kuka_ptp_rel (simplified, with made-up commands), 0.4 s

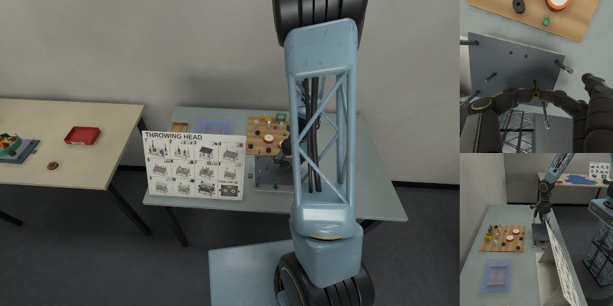R joints -11 32 -30 130 33 25 45, 527 -135 937, -1 -3 -100, -1 -100 3, 10, tips 0 -18 157, 30 95 176, 0 15 160, -30 98 176. Torso joints 569. Base. Camera 15 194 1714, 61 -8 -79, -12 -99 0

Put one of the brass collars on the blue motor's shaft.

PTP_REL {A1 0.34, A2 0.20, A3 0.23, A4 -0.08, A5 0.18, A6 -0.13, A7 -0.28}
GRIP(0.0)
